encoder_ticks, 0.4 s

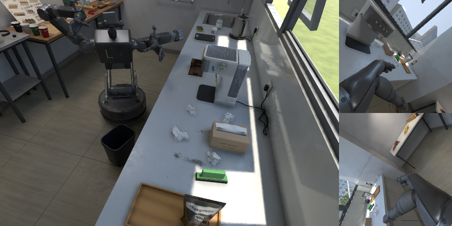R joints 43 134 47 134 -85 62 -1, 436 -166 1125, 81 59 -8, 54 -79 -30, 96, tips 15 -12 123, 21 106 124, 4 106 125, -13 107 122, -28 104 102. L joints 27 104 25 140 -137 55 -13, 545 266 1014, 78 -61 -9, -61 -79 5, 96, tips 15 12 123, 21 -106 124, 4 -106 125, -13 -107 122, -28 -104 102. Torso joints 52. Base. Camera 1710 126 1583, -71 18 -68, 18 98 7
2534,3568,2579,3569,1075,2758,2033,96,15,-12,123,21,106,124,4,106,125,-13,107,122,-28,104,102,2358,3226,2334,3643,485,2676,1900,96,15,12,123,21,-106,124,4,-106,125,-13,-107,122,-28,-104,102,52,0,0,2048

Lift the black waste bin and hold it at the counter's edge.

2533,3572,2581,3569,1076,2758,2035,96,15,-12,123,21,106,124,4,106,125,-13,107,122,-28,104,102,2360,3221,2332,3643,485,2676,1896,96,15,12,123,21,-106,124,4,-106,125,-13,-107,122,-28,-104,102,52,11,-20,2027
